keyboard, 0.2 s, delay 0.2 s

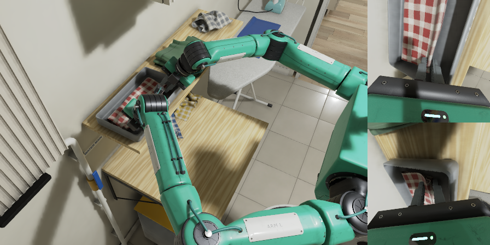R -76 772 818, -55 82 16, 71 56 -42, 19. L -178 773 638, -41 82 39, 72 56 -41, 11. Base. Camera 1110, -1 77 64, 100 1 0

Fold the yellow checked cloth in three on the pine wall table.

R> d2 r2 s1 L> d3 r3 s1 z9
